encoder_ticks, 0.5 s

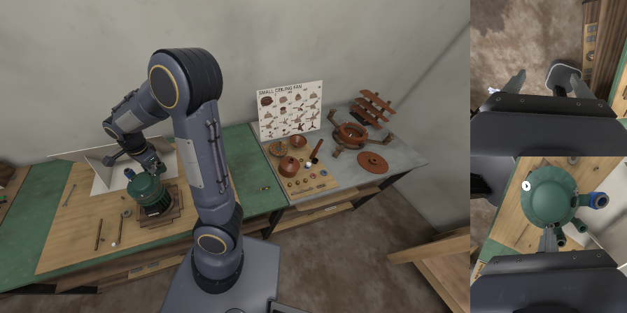R joints 0 11 -20 109 -18 55 -81, 382 -357 245, 0 1 -100, 95 -33 0, 0. L joints -34 32 -77 86 16 73 -26, 436 400 324, 0 -1 -100, 26 -96 1, 92. Torso joints 565. Base. Head -76 52. Camera -9 -74 792, 14 -60 -78, -97 -24 0
2049,2177,1822,3285,1843,2674,1130,0,1667,2411,1171,3028,2233,2884,1757,92,565,0,0,2048,1179,2635

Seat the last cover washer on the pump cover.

2042,2164,1826,3275,1841,2699,1130,0,1667,2411,1171,3028,2233,2884,1757,92,565,0,0,2048,1179,2635
